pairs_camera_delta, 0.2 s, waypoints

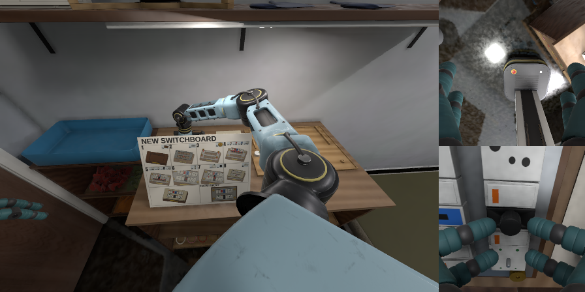R -170 20 769, -9 70 71, 10 71 -69, 26, tips 19 -21 109, 19 21 109, -19 21 109, -19 -21 109. L -464 190 305, 0 70 72, 58 -58 57, 112, tips 19 66 131, 19 -66 131, -19 -66 131, -19 66 131. Base. Head -54 46. Camera 624, 0 -70 -72

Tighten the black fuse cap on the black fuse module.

R: position x=+0 y=+1 z=-1 rotation rx=-0.1 ry=-3.6 rz=-3.7 grip=+1 thumb thumb_x=+0 thumb_y=-1 thumb_z=+1 index index_x=+0 index_y=+0 index_z=+0 middle middle_x=+0 middle_y=+0 middle_z=+0 ring ring_x=+0 ring_y=+0 ring_z=+0 | L: position x=+0 y=+0 z=+0 | base forward=+0 left=+0 turn_left=+0.0 | head pan=+0.2 tilt=+0.0
